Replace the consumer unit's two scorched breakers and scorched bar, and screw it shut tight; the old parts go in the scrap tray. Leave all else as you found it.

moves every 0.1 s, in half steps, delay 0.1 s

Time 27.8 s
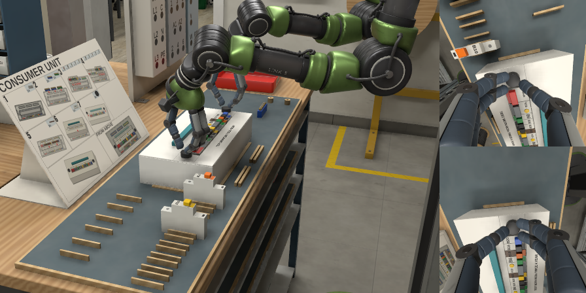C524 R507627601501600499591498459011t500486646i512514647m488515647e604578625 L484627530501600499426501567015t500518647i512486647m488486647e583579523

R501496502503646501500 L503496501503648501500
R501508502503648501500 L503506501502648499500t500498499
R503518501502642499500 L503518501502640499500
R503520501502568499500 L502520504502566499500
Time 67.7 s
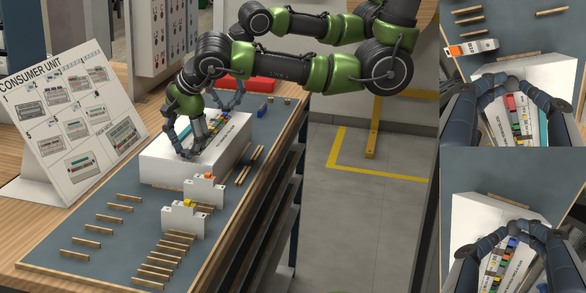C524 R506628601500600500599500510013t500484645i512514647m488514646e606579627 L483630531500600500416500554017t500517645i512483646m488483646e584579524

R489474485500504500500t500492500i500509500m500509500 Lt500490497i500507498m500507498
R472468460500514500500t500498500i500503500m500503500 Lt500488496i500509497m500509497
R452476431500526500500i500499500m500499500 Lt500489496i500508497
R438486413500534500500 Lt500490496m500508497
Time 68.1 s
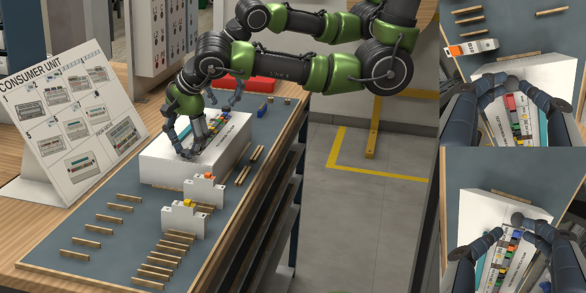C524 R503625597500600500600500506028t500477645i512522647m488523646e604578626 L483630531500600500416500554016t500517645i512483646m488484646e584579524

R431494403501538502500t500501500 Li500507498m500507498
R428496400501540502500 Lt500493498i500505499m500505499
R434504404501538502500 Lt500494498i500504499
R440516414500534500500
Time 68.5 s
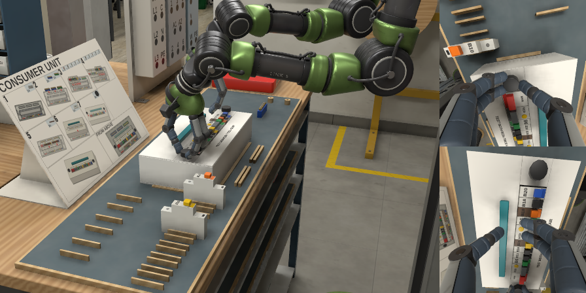C524 R491624580501600500598499482025t500478645i512521647m488521646e588573616 L483630531500600500416500554017t500517645i512483646m488483646e584579524

R459528437500524500500 Lt500495498m500505498
R477534466 Li500503499m500504499
R494532490 Lt500496499m500503499
R500526500 Lt500495499m500504499
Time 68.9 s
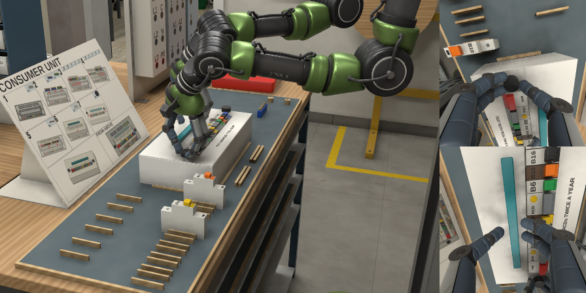C524 R483629569501600500595499469025t500478645i512520647m488521646e575564606 L483630530500600500416500554017t500518645i512483646m488483646e585579524

R503516503499500503500 Lt500492498i500505499m500506498
R503508503 Lt500494498i500504499m500504499
Lt500495498i500503499
Lt500496499i500502499m500503499
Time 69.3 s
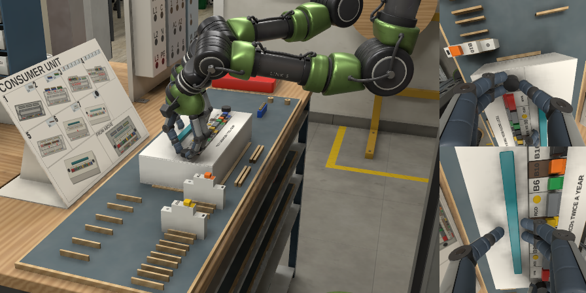C524 R483632570500600500595500469025t500478645i512520647m488521646e575564606 L483630531500600500416500554017t500518646i512483647m488483646e584579524

Lt500497499m500502499
Ri500499500
Rt500504500i500495500m500496500
Lt500496498
Rt500504500m500496500 Lt500494498i500503499m500504499
Rt500504500i500495500m500496500
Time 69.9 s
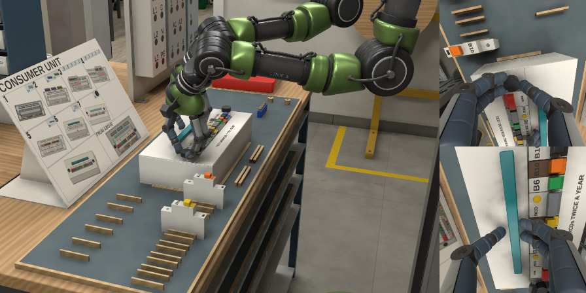C524 R483632569500600500595500469019t500481645i512517647m488518646e575564606 L483630530500600500416500554018t500518645i512483646m488483646e584579524

Rt500504500i500501500m500495500 Lt500491497i500506498m500506498
Rt500504500i500501500m500500501 Lt500490497m500507498
Rt500504500i500501500m500501500
Rt500501500i500499500m500499500 Lt500491497m500506498
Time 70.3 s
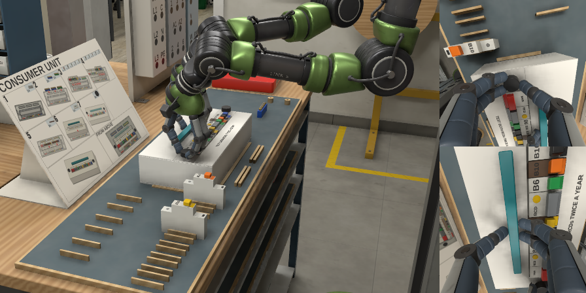C524 R483631569500600500595500469015t500485645i512517647m488516647e575564606 L483630531500600500416500554017t500517645i512484646m488484646e584579524

Rt500517492i500485495m500484494 Lt500492497
Rt500531480i500473487m500471486 Lt500493498i500505499m500505498
Rt500538471i500466481m500464480 Lt500494498i500504499
hold
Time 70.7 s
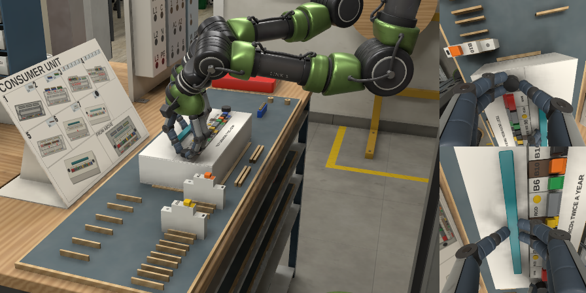C524 R483632569500600500595500469009t500488644i512515646m488515646e575564606 L483630531500600500416500554017t500517645i512483646m488484646e584579524

R503498503 Lm500504499
R503494503t500536473 L503496501t500495498i500503499
R502490504
R501488502 L503494501
R501486502 L503492501t500494498i500504499
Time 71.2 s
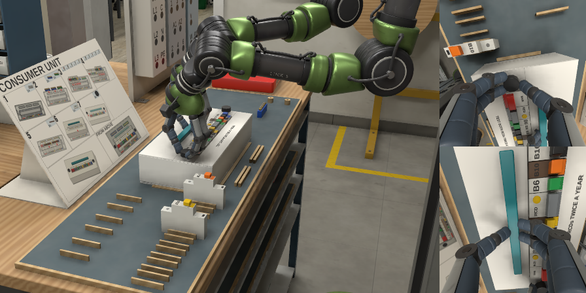C524 R483631570501600500595499469009t500489643i512515646m488515646e575564606 L483630531500600500416500554017t500518645i512483646m488483646e585579524

R499486503 L503490501t500492498i500505499m500506498
R499484503 L503488501t500491497i500506498m500507498
R499484503 L503486501t500490497
R501482502 L503486501t500492497i500505498m500506498
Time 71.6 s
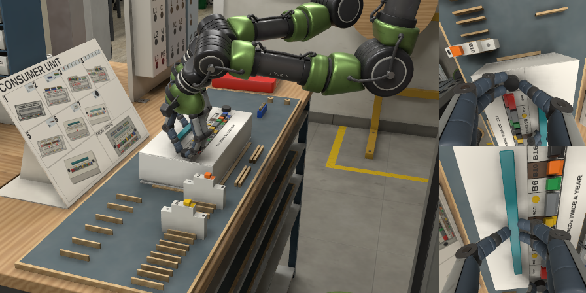C524 R483630570501600500595499469009t500489643i512515646m488515646e575564606 L483629530500600500416500554017t500517645i512483647m488483646e585579524

R501482502 L503490503t500497499i500502499m500503499
R501484502 L501490502t500498499
Rt500535475i500467481m500465480 Lm500503499
L503496501
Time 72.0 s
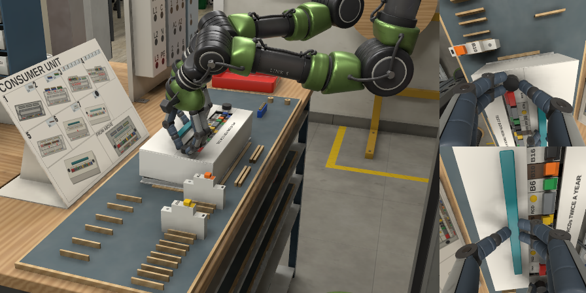C524 R484629569501600500595499469009t500489643i512515646m488515646e576564606 L483627530500600500416500554018t500517645i512483647m488483646e584579524

Lt500495499i500503499m500504499
Lt500494498i500504499m500505498
Li500505499
Lt500497499i500502499m500503499
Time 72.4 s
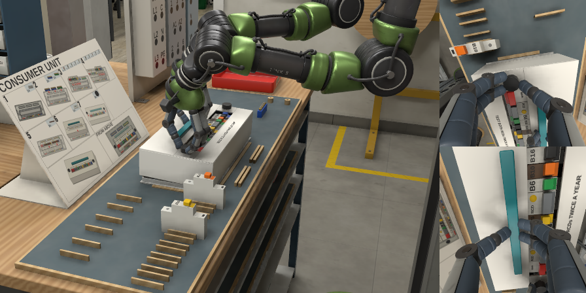C524 R484628569501600500595499469009t500489643i512515646m488515646e576564606 L483627530500600500416500554017t500517645i512483647m488483646e584579524

Lt500501500i500499500m500499500
Lt500502500i500498500m500498500
Lt500504500i500497500m500497500
Lt500504500i500496500m500496500
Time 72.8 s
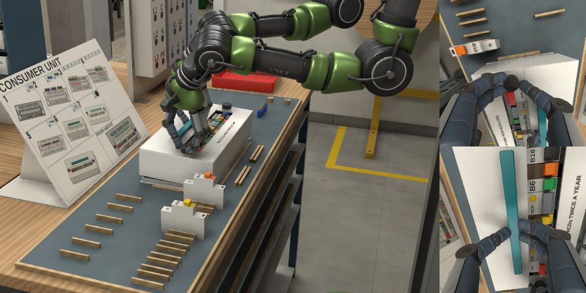C524 R484628569501600500595499469009t500489643i512515646m488515646e576564606 L483627530500600500416500554020t500519645i512482647m488482646e584579524

Lt500509500i500491500m500491500
Lt500516500i500484500m500484500
Lt500523500i500478500m500477500
Lt500526500i500474500m500473500
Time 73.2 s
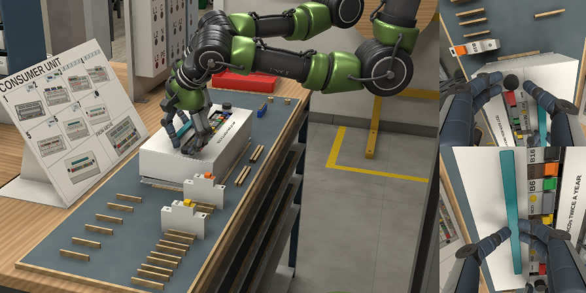C524 R484628569501600500595499469009t500489643i512515646m488515646e576564606 L483627530500600500416500554036t500527646i512474647m488474646e584579524

Lt500523500i500477500m500477500
hold
hold
hold
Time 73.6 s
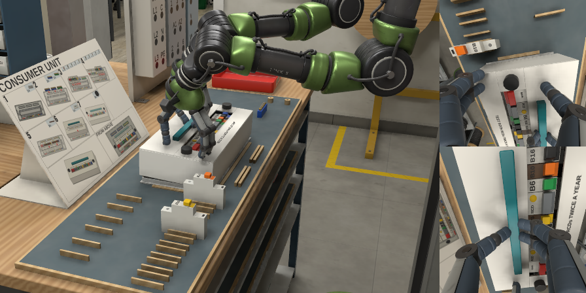C524 R484628569501600500595499469009t500489643i512515646m488515646e576564606 L483627530500600500416500554091t500555646i512447647m488447647e584579524

hold
Rt500534476i500466481m500464479
L501496502
L503486501
L503474501
L498462486
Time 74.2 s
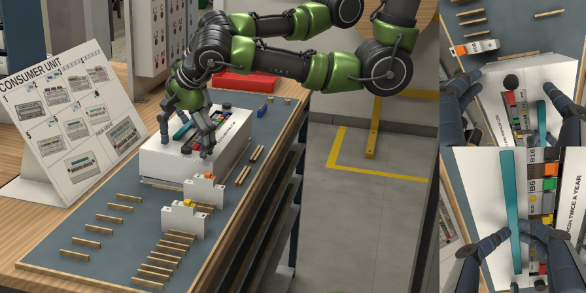C524 R484628569501600500595499469009t500489643i512515646m488515646e576564606 L483627530500600500416500554095t500557646i512445647m488445647e584579524

L491454463
R499484503500500500500 L483456433
R499470503499500498500 L478470416
R497440503498500496500 L481484417
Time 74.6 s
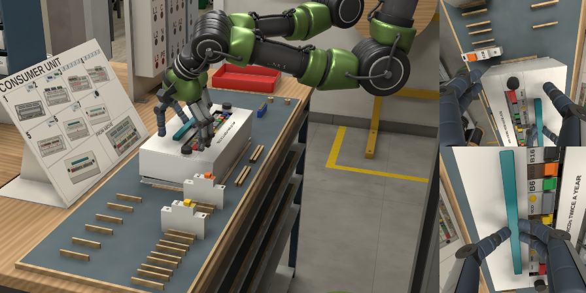C524 R484628569501600500595499469009t500489643i512515646m488515646e576564606 L481620525500600500416500554095t500557646i512445647m488445647e582579523

R497406503497500493500 L484492435
R500384515496500491500 L493496462
R502380536495500489500 L498496484
R507406575496502491500
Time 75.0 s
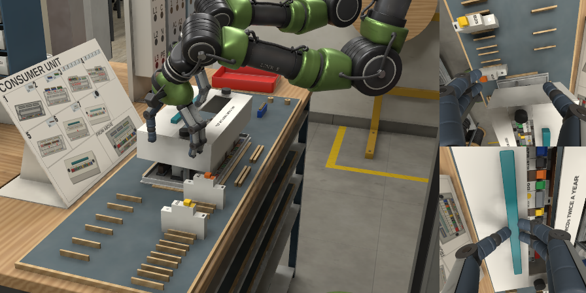C524 R483615570504600499595496469009t500489643i512515646m488515646e574563606 L478618512500600500416500554095t500557646i512445647m488445647e577578520

R511446615
R516482641498502496500
R518498653499502498500
R517502655 L503498501
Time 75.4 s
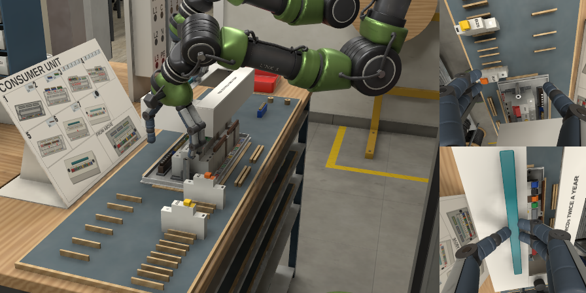C524 R484604587508600497595492468009t500489643i512515646m488515646e575566614 L478618512500600500416500554095t500557646i512445647m488445647e576578520

R516504654
R516504654502502499500
R518506653500504500500t500534477i500465479m500464478
R518504653
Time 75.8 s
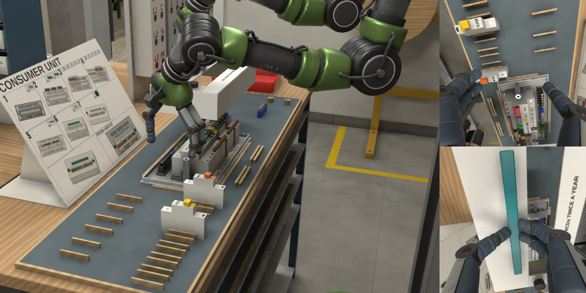C524 R487605614508600497594491468009t500489643i512515646m488515646e581571625 L478618512500600500416500554095t500557646i512445647m488445647e576578520

R518506653
R516506654502502499500
R516512654502504499500
R514538631
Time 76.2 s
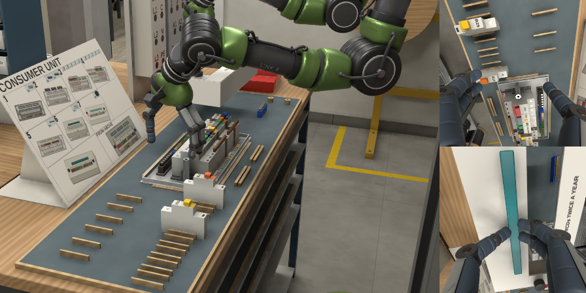C524 R489606641508600496594491466009t500489643i512515646m488515646e585573633 L478618512500600500416500554095t500557646i512445647m488445647e576578520

R511578599
R509602557
R507604527
R504582505500500500500
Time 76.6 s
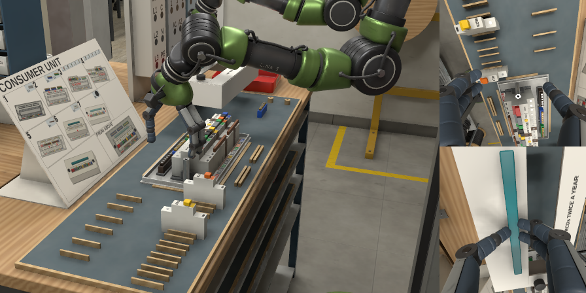C524 R491618660508600496593491464009t500489643i512515646m488515646e587573639 L478618512500600500416500554095t500557646i512445647m488445647e576578520

R504556498
R501534497t500533478
R502522499
R502514499
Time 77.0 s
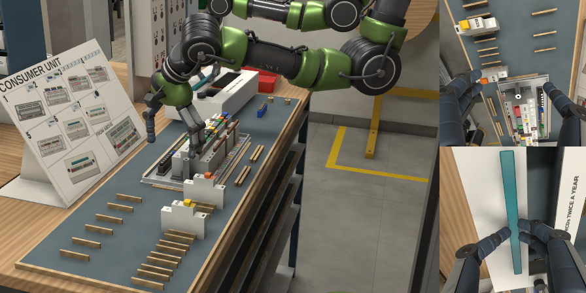C524 R491630661508600496593491465009t500489643i512515646m488515646e588574639 L478618512500600500416500554095t500557646i512445647m488445647e576578520

hold
hold
hold
hold
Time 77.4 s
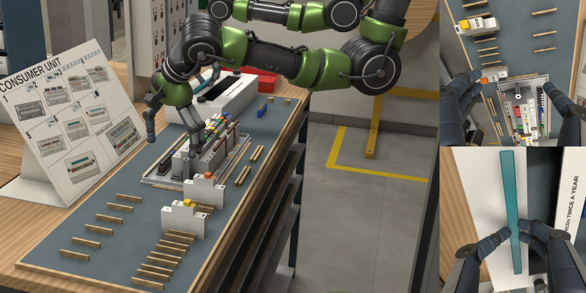C524 R491632661508600496593491464009t500489643i512515646m488515646e588574639 L478618512500600500416500554095t500557646i512445647m488445647e576578520

hold
hold
R502496499 L504498498
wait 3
R502498499t500524487i500474487m500473486 L510498513500504500500
Rt500507497i500492497m500491497 L518496532500512500500
R502496499t500499500i500501500m500501500 L536494565500524500500
